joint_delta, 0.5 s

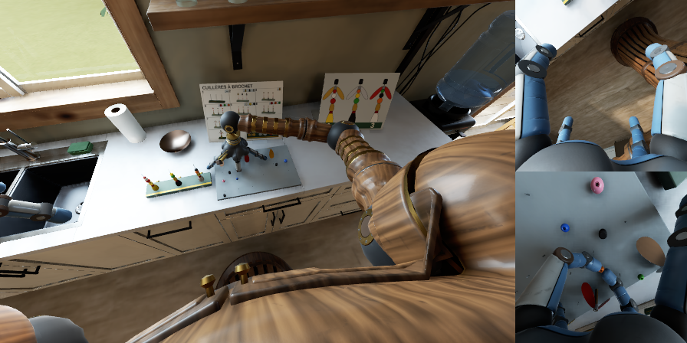R joints 37 64 -94 103 64 -92 73, 627 -80 13, 0 0 -100, 99 -10 0, 7, tips 0 -13 163, 146 0 157, 1 13 163, -145 0 159. L joints 100 101 -38 144 -40 107 -24, 264 360 484, 0 0 -100, 15 -99 0, 195, tips 0 110 179, 110 0 179, 0 -110 179, -110 0 179. Torso joints 429. Base. Camera 101 -19 750, 52 -17 -84, -30 -95 0

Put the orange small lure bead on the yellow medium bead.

R499503506505505493503493t500503498i486500511m499495496r513500509 L500500501500500500500500r500500500 B500500500
